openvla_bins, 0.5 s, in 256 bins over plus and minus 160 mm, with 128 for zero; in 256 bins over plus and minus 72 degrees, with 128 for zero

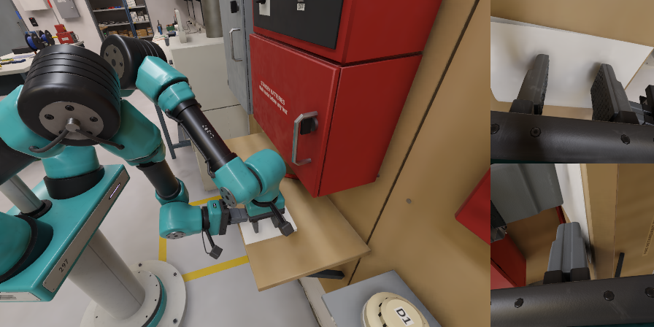R -9 153 659, 95 -2 31, -16 82 54, 0. L 54 165 622, 7 79 61, -96 21 -16, 46. Camera 532, -7 -79 -61

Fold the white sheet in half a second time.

99 124 110 118 129 124 36 128 133 130 128 128 128 125
